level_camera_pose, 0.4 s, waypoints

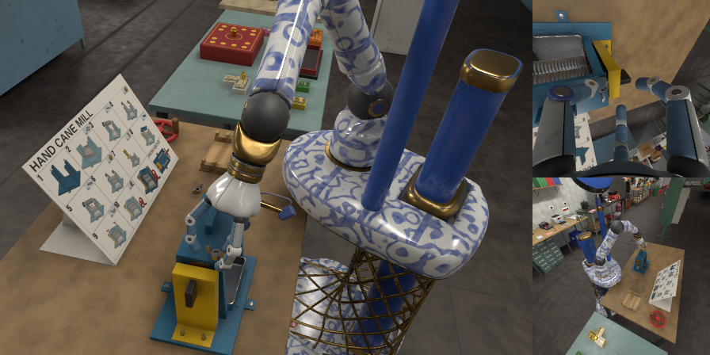R -43 564 458, -27 90 -34, -58 -43 -69, 50, tips 0 -35 147, 28 16 146, -28 16 147. Base. Camera 807, 5 65 76, 100 -8 0
R489641365473590466442457431050t500500500i500500500m500500500 B500500500

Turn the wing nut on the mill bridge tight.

R482641359473590466442457431049t500502500i499500500
